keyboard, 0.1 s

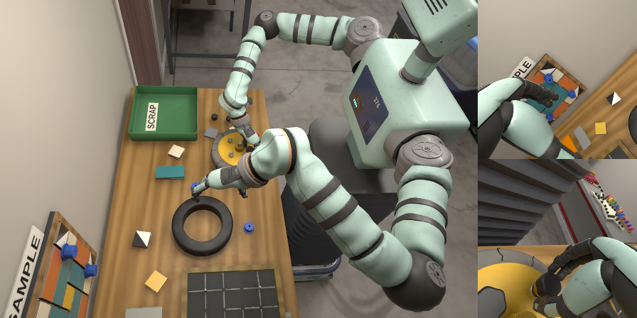R 118 888 646, 0 100 2, 65 1 -76, 32, tips 13 17 105, 20 61 105, 5 61 105. L 15 587 305, 0 100 0, 100 0 7, 81, tips 13 10 103, 20 -89 104, 5 -89 105. Base. Camera 1898, 7 83 56, 100 -9 0

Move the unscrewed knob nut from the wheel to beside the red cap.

R> e10
